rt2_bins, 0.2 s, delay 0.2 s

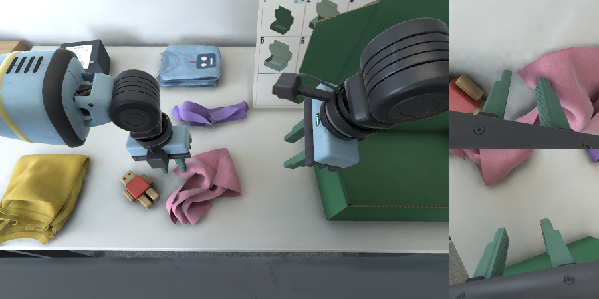R 410 -121 920, 20 24 -95, 98 -12 18, 40. L 437 116 805, 0 -7 -100, 1 -100 7, 31. Base. Head 0 57. Camera 198 0 1253, 54 0 -84, 0 -100 0

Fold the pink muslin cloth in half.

0 128 128 128 128 128 128 163 128 129 126 128 128 128 184 128 128 128 128 128
